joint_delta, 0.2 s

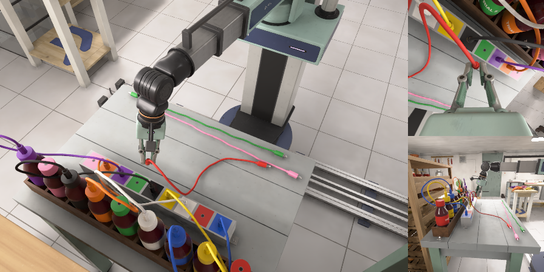R joints 6 92 99 98 0 -74 -43, 771 -79 941, 30 -3 -95, 57 -80 21, 15. Torso joints 649. Base. Camera 1108 287 1666, -52 -29 -80, -48 88 -1

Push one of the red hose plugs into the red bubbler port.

R462489486486569585612485 B500500500
